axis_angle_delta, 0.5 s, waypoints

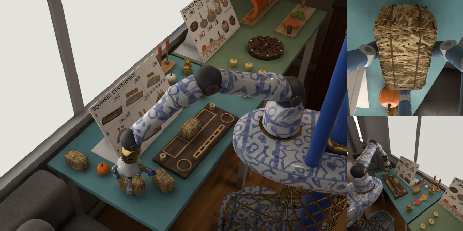R 581 294 48, 14 -2 -99, 61 79 7, 59, tips 0 -38 146, 33 19 146, -33 18 146. Base. Camera 163 1167 1320, 19 -69 -70, -97 -26 -1

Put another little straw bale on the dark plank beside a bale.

position: -0.3 -0.6 3.6; rotation: -0.01 0.01 1.00 1.3; gripper: 4.5; thumb: 0.0 0.7 -0.2; index: -1.0 -0.6 -0.3; middle: 0.9 -0.5 -0.2
